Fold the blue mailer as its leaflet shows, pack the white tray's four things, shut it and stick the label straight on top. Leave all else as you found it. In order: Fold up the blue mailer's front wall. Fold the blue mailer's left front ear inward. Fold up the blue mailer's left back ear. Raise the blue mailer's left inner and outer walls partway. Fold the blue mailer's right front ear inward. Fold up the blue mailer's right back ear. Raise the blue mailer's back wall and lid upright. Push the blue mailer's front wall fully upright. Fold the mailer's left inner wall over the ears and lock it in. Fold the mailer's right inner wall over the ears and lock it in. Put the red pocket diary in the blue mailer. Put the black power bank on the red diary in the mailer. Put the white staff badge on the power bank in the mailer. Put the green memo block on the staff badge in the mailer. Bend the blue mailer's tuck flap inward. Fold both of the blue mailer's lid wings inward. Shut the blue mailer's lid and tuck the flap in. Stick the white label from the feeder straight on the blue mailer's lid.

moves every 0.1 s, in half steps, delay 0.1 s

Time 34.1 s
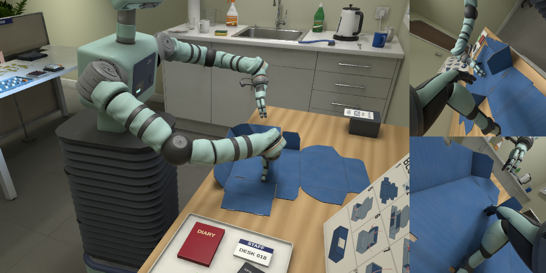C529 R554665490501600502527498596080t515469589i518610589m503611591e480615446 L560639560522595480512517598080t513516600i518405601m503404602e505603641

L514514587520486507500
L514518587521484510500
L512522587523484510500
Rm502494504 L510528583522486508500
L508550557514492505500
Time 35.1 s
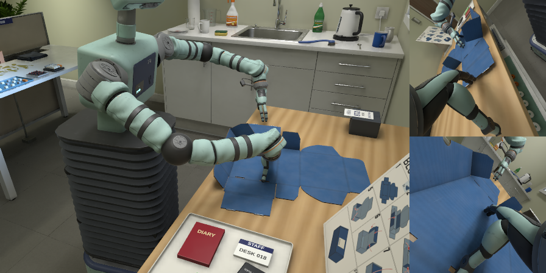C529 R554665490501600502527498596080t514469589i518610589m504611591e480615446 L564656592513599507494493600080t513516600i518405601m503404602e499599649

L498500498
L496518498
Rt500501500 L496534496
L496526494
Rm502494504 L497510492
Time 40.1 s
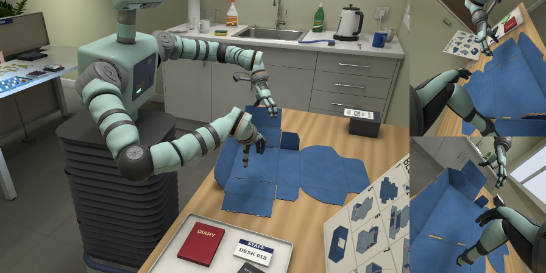C529 R536639471514599507568486572067t513495604i518575605m504574605e452608415 L553627523506600495464506593080t513531589i518390589m504389590e523593617

R449500458511550489500t500509500 L486538419507478511500
R451500458513550489500t500505500e413518482 L487556431505484508500
R453502463511548489500t500505500e416528494 L488572449502492504500
R452510468509544487500t500506500i500496500m500498500 L488582465
R453522483507538480500t501520499i500487499m500493499 L491590479500498500500
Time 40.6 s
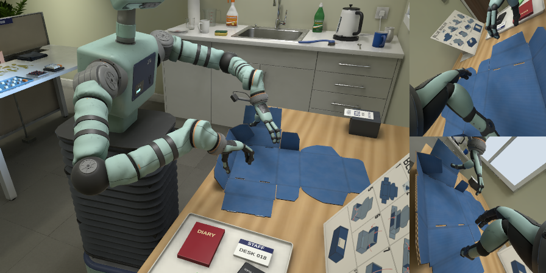C529 R524640461527596508589472536057t513503604i518573605m504573605e432612410 L551641506500600500453500588080t513531589i518390589m504389590e525598601

R454534495504532474500t500503500i500499500m500499500 L493592487
R455544507500526470500t500497500i500505500m500502500 L494584496
R459552515498520468500 L498570500
R458558521496516468500 L498554502
R460554521494516470500 L498538504
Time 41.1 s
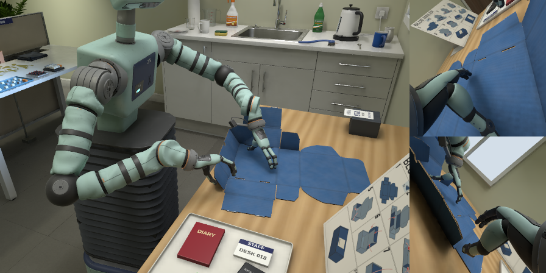C529 R513651461553585501584447512052t513508605i518572605m504572605e406633425 L550664503500600501452499588080t513531589i518390589m504389590e521611595

R475532512495510482500 L500516504
Lm499502502
L500510502m500503503
R504500500500500500500 L500510502i500501501
Lm499503504
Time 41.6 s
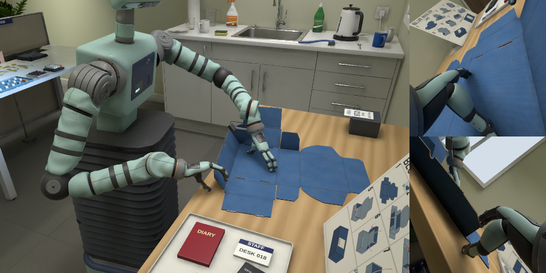C529 R509657462562578496578438508053t513507604i518572605m504572605e393642441 L550666503501600499452501588080t513532588i518389589m504387589e519614595

Rt500499500 Li500501501m499504504
R506498502500502498500
R527498518502508494500 Li500501501
R550496530507514492500 Lt500499501m499505504
R553486518504512496500t501498500
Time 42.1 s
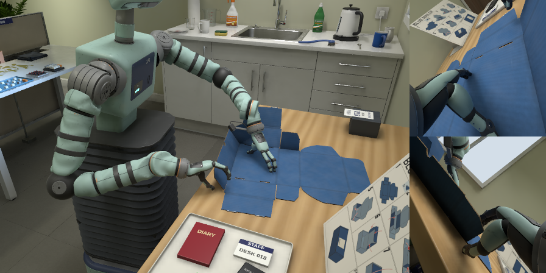C529 R513657465564577495577436504052t512507604i518572605m504572605e395645446 L550666503501600499452501588080t513532588i518390590m504388589e519614595

R546474499 Lm499505505
R546468495501502508500t500499500 Lt499499502m499506505
R550468504501502516500t500501500
R551468520500502522500
R548470533502504530500
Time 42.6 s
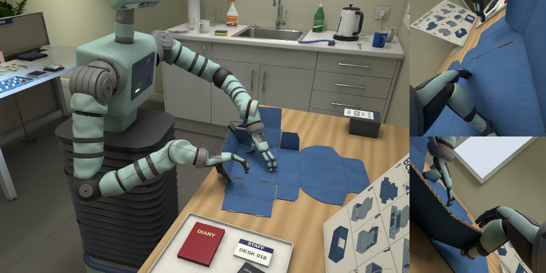C529 R528650467556583493583444499055t513504604i518572605m504572605e418650449 L550666503501600499452502588080t513531589i518390590m504388590e519614595

R539478541504508532500t500503500 Lm499506504
R527484542506512532500e590508557 Lm499507505
R516494535508514533500t500502500e576502558
R508502527508512533500e565494545 Li501501500
R506504523508508535500e560488528
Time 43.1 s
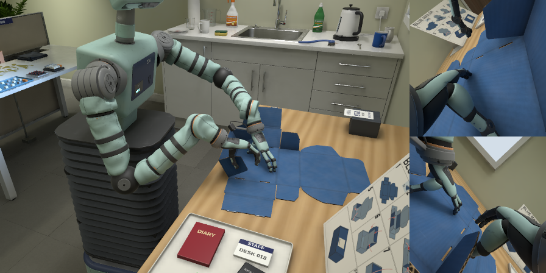C529 R534648477527596495595472488053t512507604i518572605m504572605e441651462 L550666503501600499452502588080t513531589i518390590m504388590e519614595

R505506520508508535500t501501500e558484524 Li500500499m499508505
R502510524508510533500e552484528
R498514532508510533500e544486529
R491520537506510527500t502500500e531490520 Li500499500
R487526539503508520500e518494505 Lm499509504
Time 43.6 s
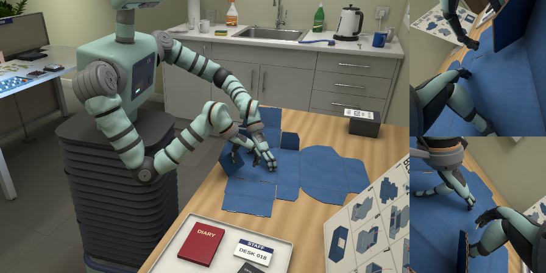C529 R533651485499600501598501479052t511508604i518572605m504572605e452648467 L550666503501600499452502588080t513531589i518390589m504388590e519614595

R482528533503504514500t503498501e505496492 Lt499499500
R480524523503502508500e495498486
R487514513e497500490 Lm498509505
R494506506500500502500t502497500e500500496
Rt502497500 Lm499510506
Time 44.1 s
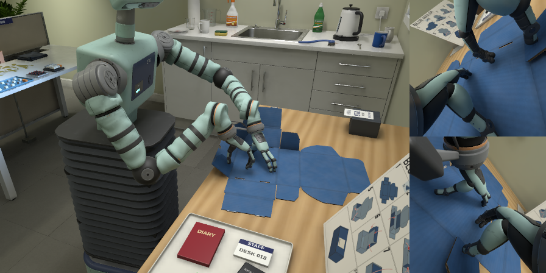C529 R529657491490599502597510476051t512508605i518572605m504572605e453647466 L550666503501600499452502588080t513531588i518390589m503388590e519614595

Lt499499502
R500494498500500498500t502493499i500503500m500503500
R499472490499492490500t502486499i500508500m500509500e505490462
R499446484497484482500t502480497i500513500m500514500e508482440 Lm499510506
R505430482497478486500t501476494i500516498m500517499e519478459
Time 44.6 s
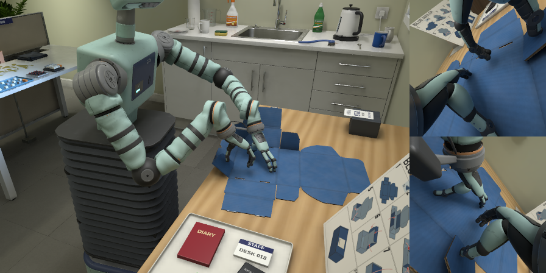C529 R529651489497600501598503482072t514496604i518581606m504581605e454645460 L550666503501600499452501588080t513531589i518390589m504388590e519614595

R513424483498476494500t500477490i500514495m500515497e533476480 Lm499511506
R519424481498474498500t499485492i500508496 Lm499511506
R524432474498470500500t498500499 Lm499511507
R526462448496466502500t499506503i500503498
R526492424494462502500t500507504 Lm499512507
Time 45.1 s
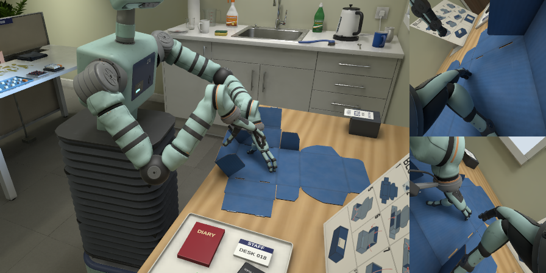C529 R534634483500600498600500507080t513477597i518592603m504595602e462639455 L550666503501600499452502588080t513531589i518390589m504388590e519614595

R524506414494462502500t501504502 Lt499499501
R524510414492462501500t500503501
R526512414492462501500t499502500e498478466 Lm499512506
R528516416492462501500e504480476
R530526422492464501500e507482482 L500512504504500502500
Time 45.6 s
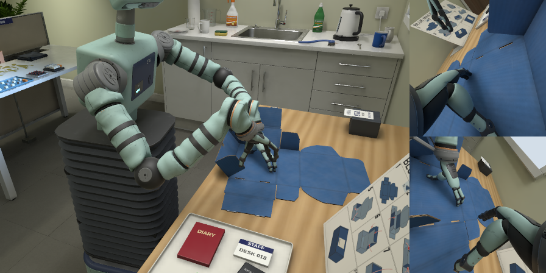C529 R541637459499600492591504542080t513484600i517592603m504596602e461632441 L550666503501600499452502588080t513531589i518390589m503389591e519614595

R531538430492464499500
R533550436494466498500 Lm499512506
R532556442494468498500
R532560444494468496500
R530556450494470496500
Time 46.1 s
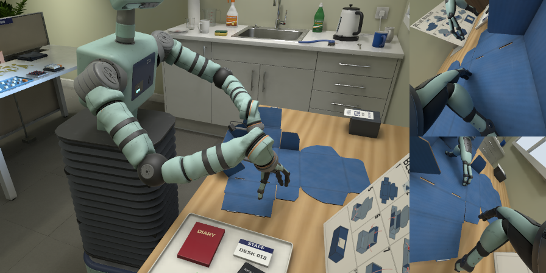C529 R551652439504599487570506571080t513484600i517592603m504596602e466626438 L550666503501600499453502588080t513531589i518390589m503389591e519614595

R518534471496482498500 Lm500512506
R507510492
Ri500503498 Lm500512506
Ri500503498
Ri500503498
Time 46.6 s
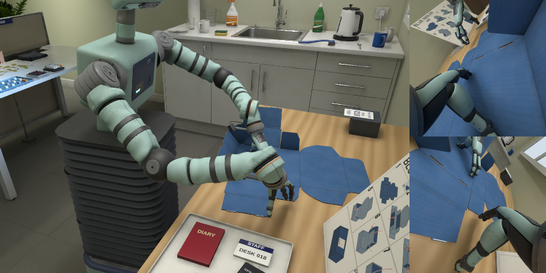C529 R553656434507599486564507576080t513484600i517592603m504596602e469623438 L550666503501600499453502588080t513531589i518390589m503389591e519614595

hold
R502500500
hold
hold
hold
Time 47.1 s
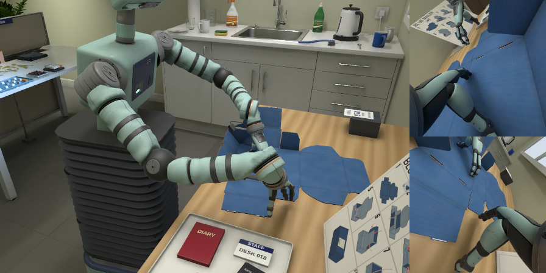C529 R554657434507599486564507576080t513484600i517592603m504596602e469623438 L550666503501600499453502588080t513531589i518390589m503389591e519614595

R500518506
R497536510 Lm500513505
R497526510 Lt499498501
R499510508
R501502512i501506497 L498512506m500513506
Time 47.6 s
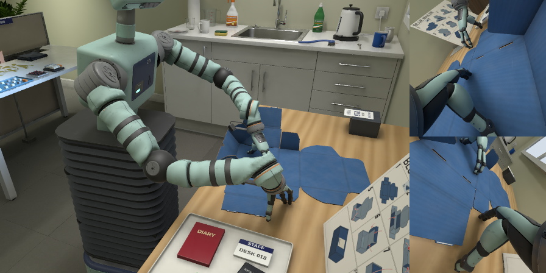C529 R553662436507599486564507576080t513484600i517592603m504595602e468625440 L550666503501600499453502588080t513531588i518390589m503389590e519614595

R503500518500498502500i501507496
R503498514i501507495
R502494506i501506495 Lt500498502
R502486506i502508494
R501476510i502506494 Lm501512507
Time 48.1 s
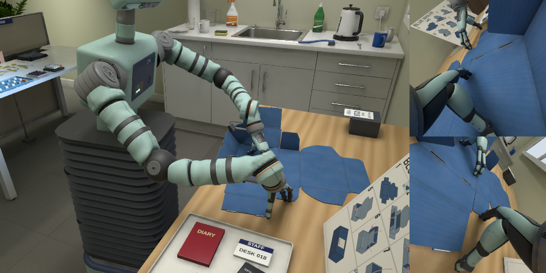C529 R554661438506599486564507577080t513484600i517593602m504595602e469625441 L550666503502600498453502588080t512531588i518390589m503390590e519614595

R503466514i502507495 Lt500498503
R505460518500500500500i503508496
R506456525i503508497
R508454531
R509458539i504509498
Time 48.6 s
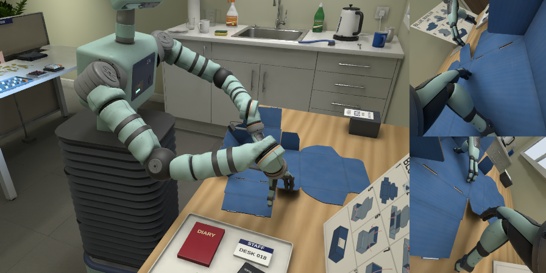C529 R555652442506599486564507576080t513484600i517591600m504595602e470624440 L550666503502600499452502588080t512531589i518390589m503390591e519614595

R511466545i504509498
R512474551i504510497e518496523
R514484555i504510497
R516494555
R514498553i501501500
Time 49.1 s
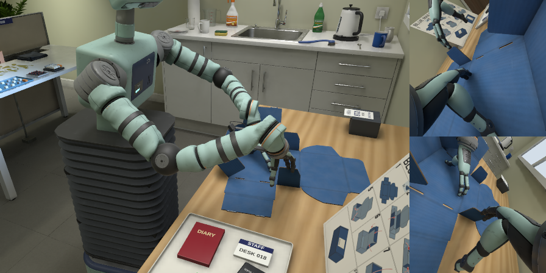C529 R558644456506599486564507577080t513484600i521603597m504595602e474622445 L550666503501600499452502588080t513531589i518390589m504389591e519614595

R512502553i499498501
R510510551i499497502
R511522547i498495503 Lt500498501
R509530541i498494503
R508540533
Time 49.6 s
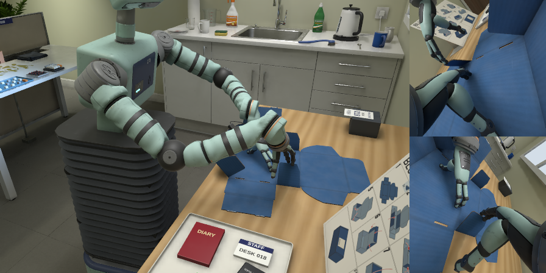C529 R561648468506599486564507577080t513484600i520600599m503595602e476623450 L550666503501600499452502588080t513531589i518390589m504389591e519614595

R504546522i498494502
R503548512i498493502 Lt499498502
R502540506i498494502
R500522504i499497501
Ri499498501
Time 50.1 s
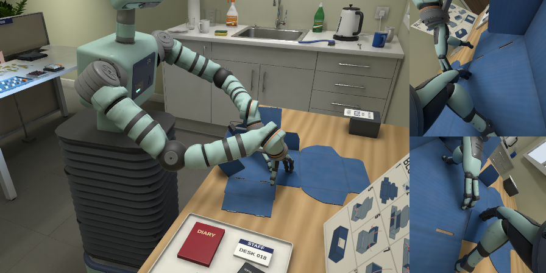C529 R563659473506599486564507577080t513484600i517593601m503595602e476626455 L550666503502600498452502588080t513531588i518390589m504389591e519614595

hold
Ri500499501
R500498498t500501501i501499501m500497502
R500472498498498500500t500507504i501495503m500492503
R500444498500492500500t500510505i501490504m500488503
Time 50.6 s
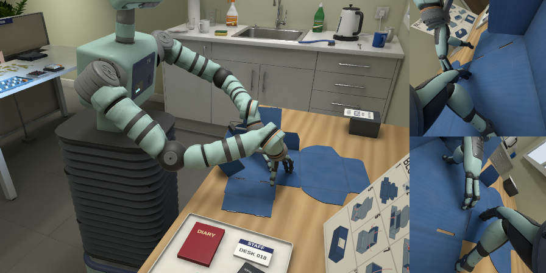C529 R562658472506599486564507577080t513484600i517593602m503594603e476627455 L550666503501600498452502588080t513531589i518390589m503389591e519614595

R498436498504480498500t500511503i500489502m500488501
R498446494506470496500t500511501i500491501m500489500
R509464489506468496500t500508500i500490500m500488500
R521486487506470498500t500510500i500488500m500487500
R533508486506474498500t500512500i500487500m500488500
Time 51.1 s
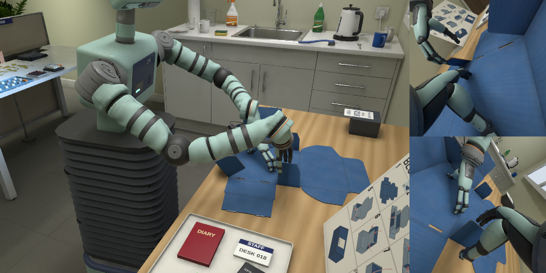C529 R565646470512599493542501591059t513501604i517574605m504573605e482617452 L550666503502600498452502588080t513531589i518390589m503389591e519614595

R535520488504482498500t500512500i500489500m500495500
R521514493500490498500t500510500i500495500m500495500
Rt500504500i500497500
Rt500503500m500497500
Rt500505500i500495500
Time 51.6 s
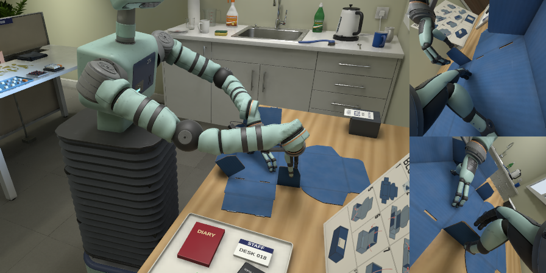C529 R570649469513599496533499594037t513514604i517564605m504564605e487610455 L550666503502600498452502588080t513531589i518390589m504389591e519614595

Rt500501500i500499500
Ri500501500 Lt500498502
hold
hold
hold
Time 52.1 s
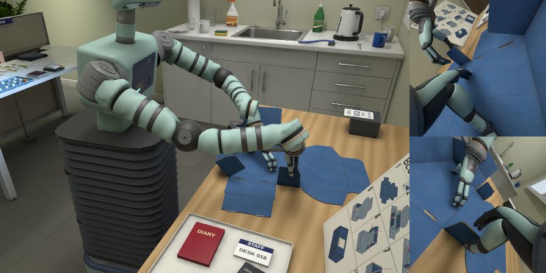C529 R570649469513599496533499594036t513515604i517564605m504564605e487610455 L550666503501600498452502588080t513531589i518390589m504389591e519614595

R498500500t500505500i500495500m500495500
R498500498 Lm500512506
R498500498t500505500i500495500m500495500 Lt499498502
R498500500t500504500i500495500m500495500
R498502500t500504500i500495500m500496500 Lt499498502
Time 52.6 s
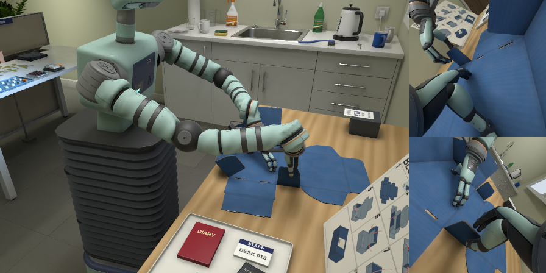C529 R570649468513599496533499594026t513520605i517558605m504558605e487610455 L550666503501600498452502588080t513531589i518390589m503389591e519614595

Rt500504500i500495500m500495500 Lt499498502
R498500498t500504500i500495500m500495500
R498500498t500504500i500495500m500495500
Rt500505500i500495500m500495500
R498500500t500505500i500495500m500495500
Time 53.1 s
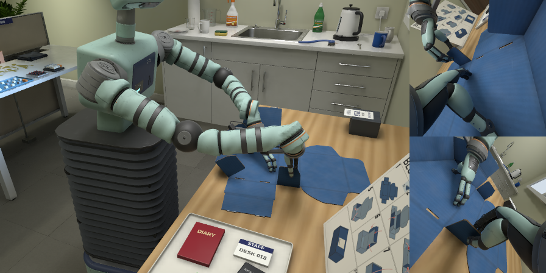C529 R570650468513599496533499594012t513525605i517551605m504551605e487610455 L550666503501600498452502588080t513531589i518390589m503389591e519614595

R498500500t500505500i500494500m500495500
R498500498t500505500i500494500m500495500
Rt500505500i500495500m500495500 Lt500498502
Rm500498500
Rt500505498i500496498m500499499
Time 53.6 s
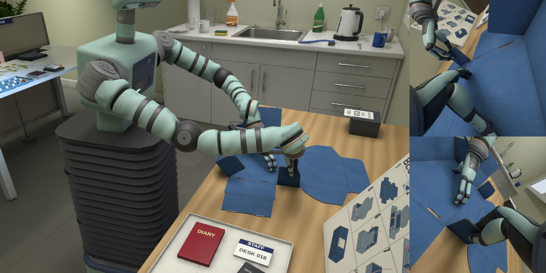C529 R570650467513599496533499594001t513531605i517544606m504545606e487610455 L550666503501600498452502588080t513531589i518390589m503389591e519614595

Rt501511496i500494497m500497498
R496498502t501515494i499492496m500496497
R484490505498500494500i499493497 Lt501498502
R469480508497500486500
R459480511497500484500i500494497m500498499 Lm500511506
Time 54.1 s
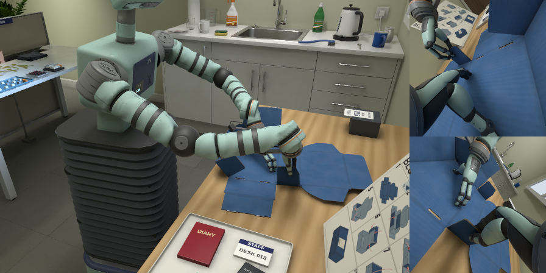C529 R567648468519598495534499594000t512531605i517541605m503544604e482617452 L550666503501600498453502588080t514531589i518390589m504390591e519614595

R455484511497500486500t503514495i500494497e455558491 Lt500498503
R455490511497500486500
R455496513497500486500 Lm497511506
R455504513497500486500
R457512511497500486500
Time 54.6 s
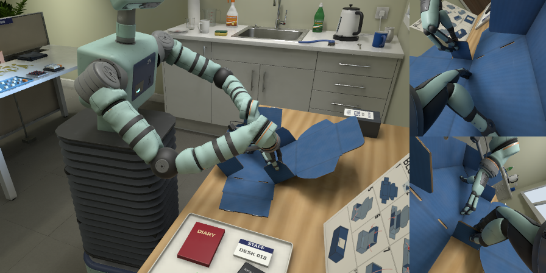C529 R556646471532594491534497594000t510531605i518541605m503544604e471629450 L550666503501600499453502588080t514531589i518390589m506390591e519614595

R459520509497498486500t506514494 Lt500498502m496510506
R463528509497498486500
R467534510497500486500 Lt500498501
R471534508497500486500
R486526505
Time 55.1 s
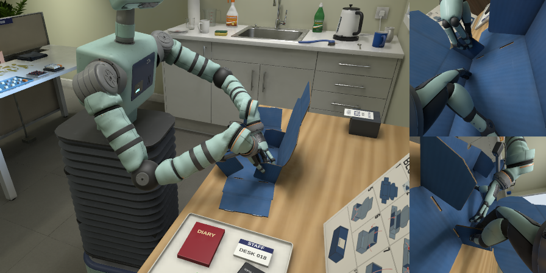C529 R545652474548587488533495594000t511532604i518541605m503544604e453643452 L549666503501600499453502588080t513531589i518390589m504389591e519614595

R498512502498500498500 Lm496511505
hold
R502506498
L502510504t500496504i500503502m497508505
L500492506t500491508i500509507m499510508
